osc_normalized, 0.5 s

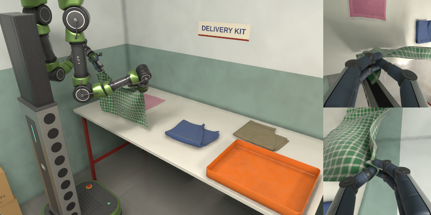R 434 -247 1147, 53 78 -33, 18 27 95, 0, tips 0 -5 145, 12 1 147, -12 1 147. L 463 205 1146, 24 -39 -89, -10 -92 38, 0, tips 0 6 143, 12 1 146, -12 1 144. Base. Camera -575 -1377 1704, 66 62 -43, 67 -74 -2

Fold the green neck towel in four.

[0.100, -0.010, -0.304, -0.110, 0.067, 0.046, 1.00, 0.000, 0.000, 0.000, 0.000, 0.000, 0.000, 0.000, 0.000, 0.000, 0.098, -0.002, -0.252, 0.054, 0.030, -0.002, 1.00, 0.000, 0.000, 0.000, 0.000, 0.000, 0.000, 0.000, 0.000, 0.000, 0.000, 0.000, 0.000]
